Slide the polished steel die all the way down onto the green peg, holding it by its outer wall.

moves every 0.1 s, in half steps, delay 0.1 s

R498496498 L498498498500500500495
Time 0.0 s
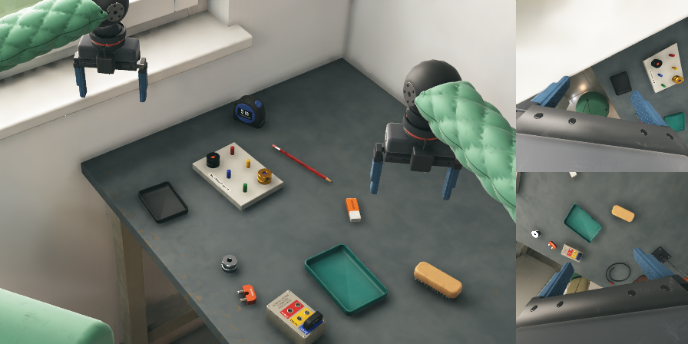C542 R577744511500600500600500493110e616687389 L441762594500600500600500493110e343723514

L502498494
L509502486500500500490
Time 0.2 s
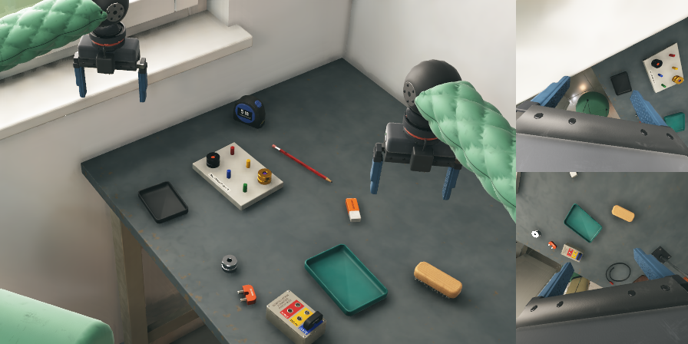C542 R577744511500600500600500493110e616687389 L441762594500600500600500493110e343723514

L523508473
L536514458500500500495
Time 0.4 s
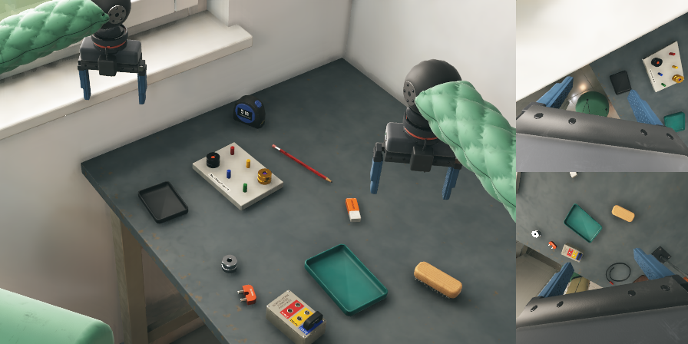C542 R577744511500600500600500493110e616687389 L442763592500600500600500493100e343723514

L552522444
L561528431500500500496e524510509
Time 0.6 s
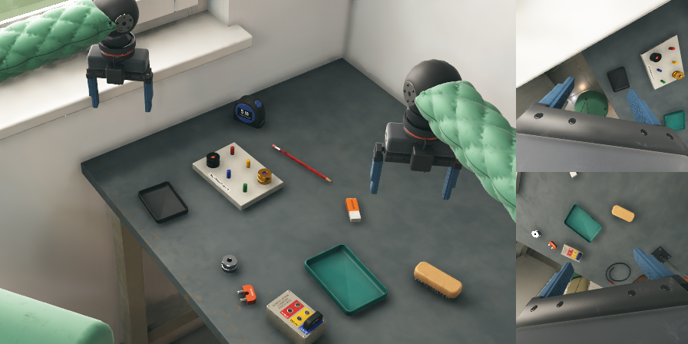C542 R577744511500600500600500493110e616687389 L447765587500600500600500493095e343724514

L569532425
L569530425500500498495
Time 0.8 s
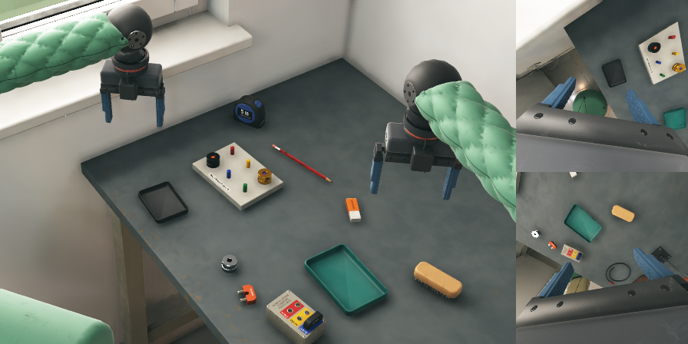C542 R577744511500600500600500493110e616687389 L454769579499600500600501493091e345724515

L569532423
L571532423500500498495e543514514
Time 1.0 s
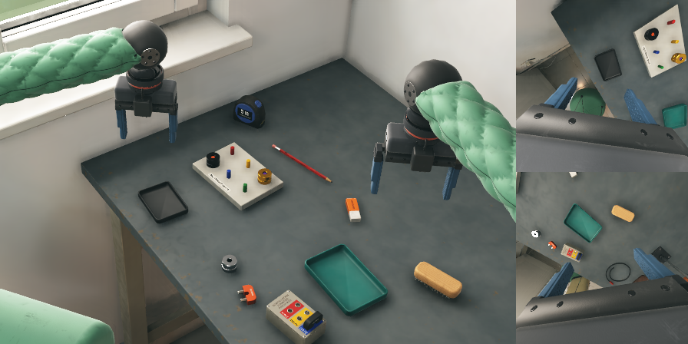C542 R577744511500600500600500493110e616687389 L462772571500600500600500493086e347725516

L569530425500500500500e545510512
L571530423500500500495e553512514
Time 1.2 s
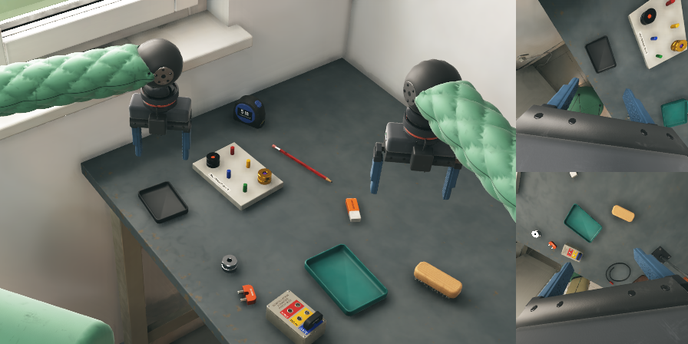C542 R577744511500600500600500493110e616687389 L469776563500600500600500493081e350726517

L571530423e553516514
L571530423500500498495e557516514
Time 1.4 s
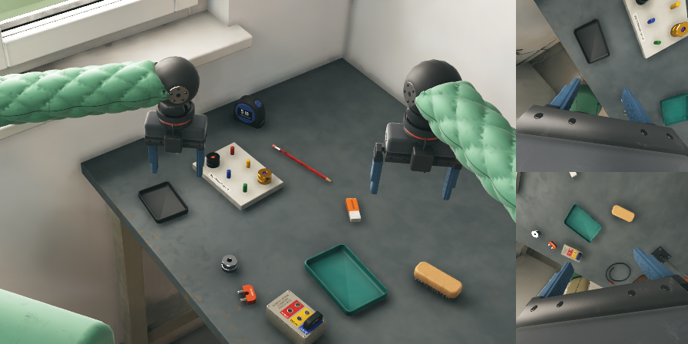C542 R577744511500600500600500493110e616687389 L477780555500600500600500493076e354726518

L569532423e561518514
L571536423500500500496e565520513
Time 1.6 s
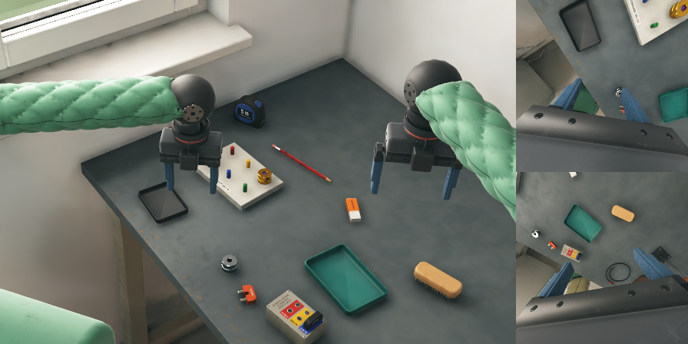C542 R577744511500600500600500493110e616687389 L484783547500600501600500493071e359727519

L565542429e567526513
L561552433498500500495e563530511
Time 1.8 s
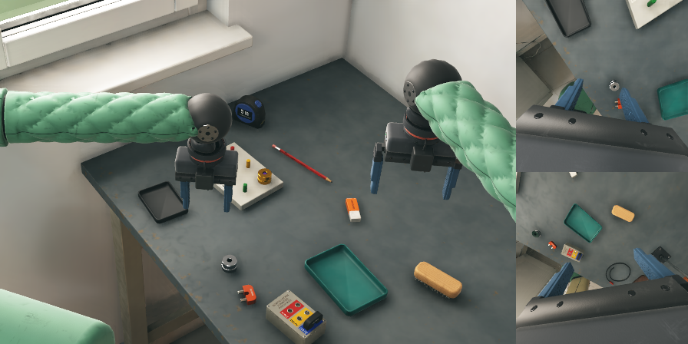C542 R577743511500600500600500493110e616687390 L492787539500600501600500493067e365728520

L542552452e550534510
L525546471500500498500e534534509
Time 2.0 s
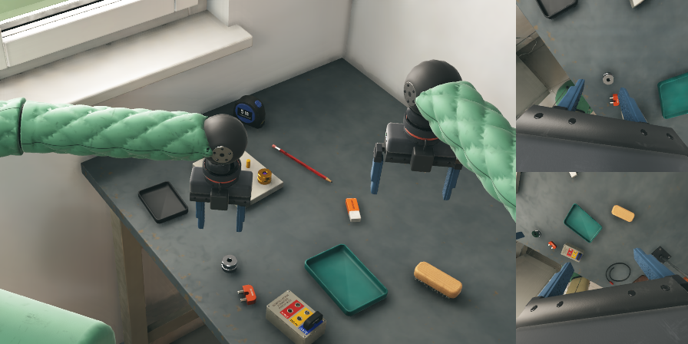C542 R577744511500600500600500493110e616687390 L498794533499600500600501493062e371730521

L509534486e518524505
L502522492e514518503
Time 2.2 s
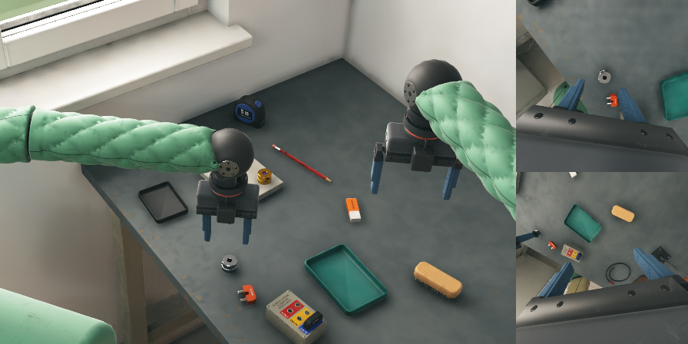C542 R577744511500600500600500493110e616686390 L500798531500600500600500493062e374733521

L500508496e514516503
L500502498500500500497
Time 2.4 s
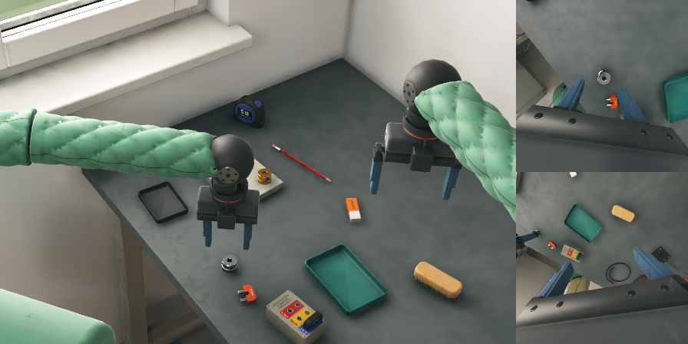C542 R577744511500600500600500493110e616687390 L500801530500600500600500493062e374734521

L498500498500500500497
hold
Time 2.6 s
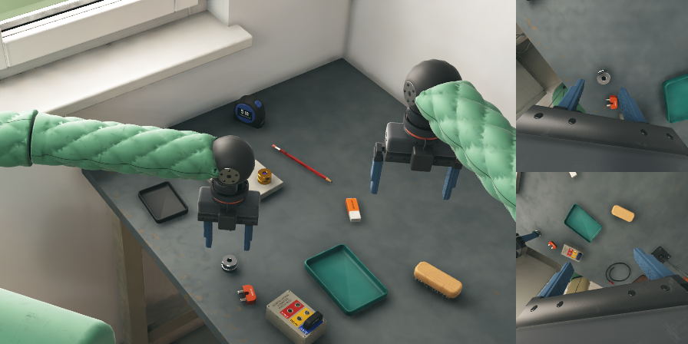C542 R577744511500600500600500493110e616686389 L501801530500600500600500493061e375735522

hold
L498496498
hold
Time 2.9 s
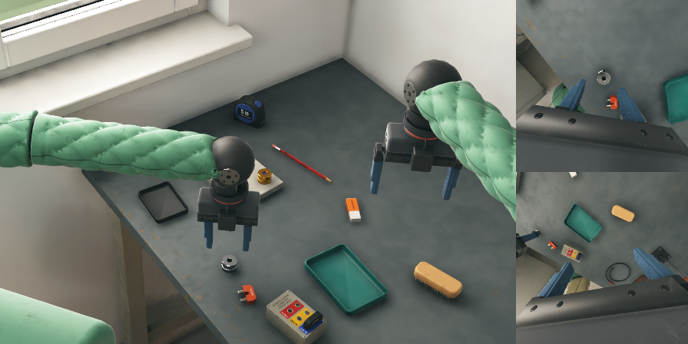C542 R577744511500600500600500493110e616686390 L501801530500600500600500493059e375735522

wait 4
L496494496
hold
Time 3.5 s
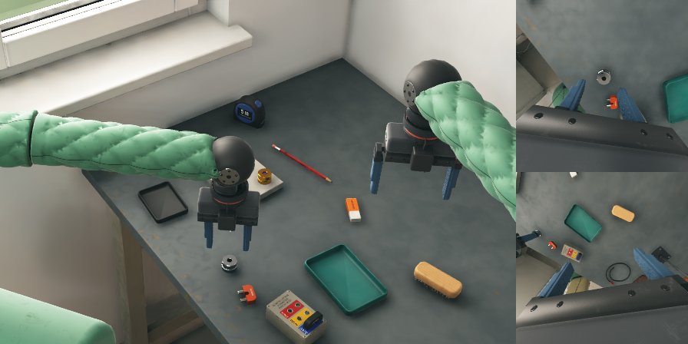C542 R577744511500600500600500493110e616686390 L501801530500600500600500493059e375735522

hold
hold
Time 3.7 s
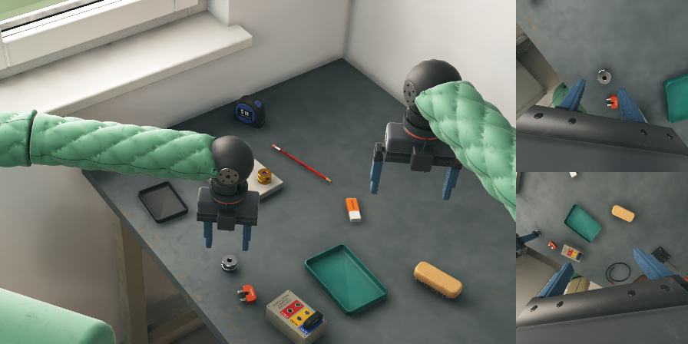C542 R577744511500600500600500493110e616686390 L500801530500600500600500493059e374735522

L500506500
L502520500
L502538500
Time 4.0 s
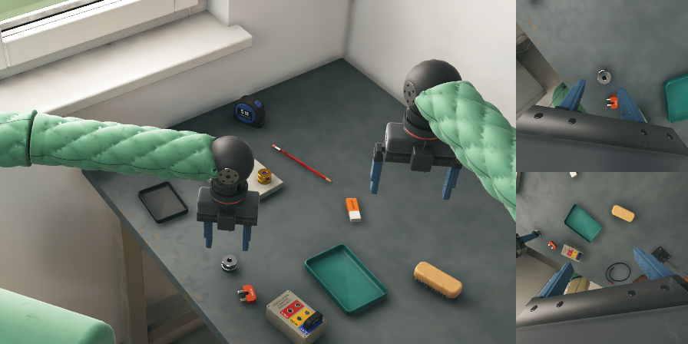C542 R577744511500600500600500493110e616686390 L501801530500600500600500493059e374735522

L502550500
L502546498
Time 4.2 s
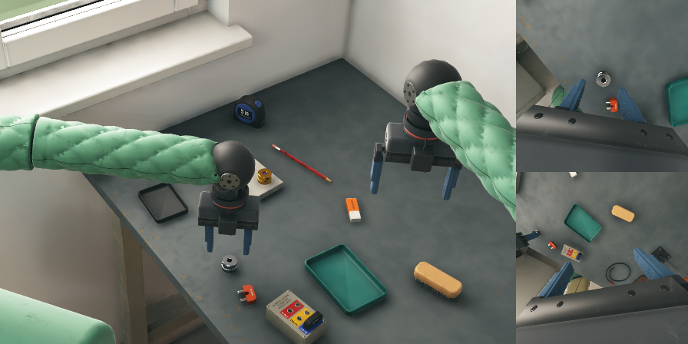C542 R577744511500600500600500493110e616686390 L501805530500600500600500493059e375737522

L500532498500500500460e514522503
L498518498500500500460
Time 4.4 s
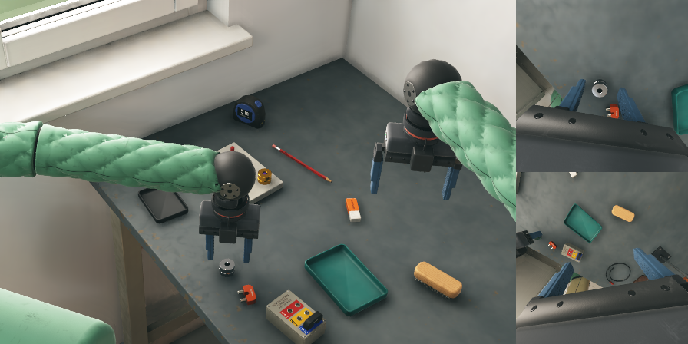C542 R577744511500600500600500493110e616686390 L501811530500600500600500493059e376741522

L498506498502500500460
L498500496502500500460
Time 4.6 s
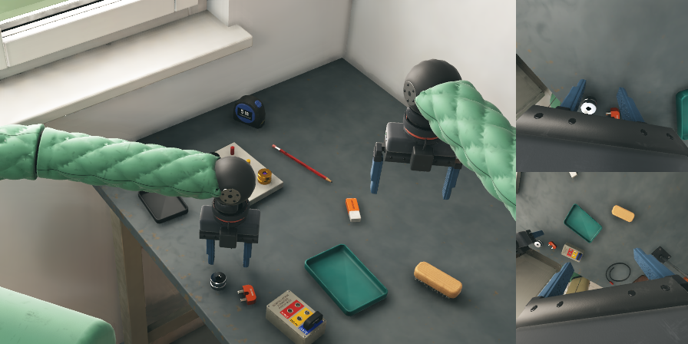C542 R577744511500600500600500493110e616686390 L501813530500600500600500493047e376741523

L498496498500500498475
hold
